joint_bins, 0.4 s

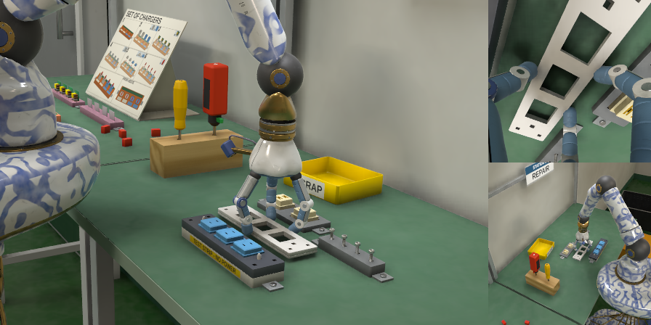R joints 50 43 -4 112 7 26 -34, 313 -339 21, -1 1 -100, 91 -42 -1, 66, tips 0 -47 147, 33 19 146, -33 19 146. Torso joints 589. Base. Camera -674 -937 467, 80 53 -28, 56 -83 3

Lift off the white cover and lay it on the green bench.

128 131 128 127 128 126 128 91 128 128 128 128 128 128 128 128 128 128 128 128 128
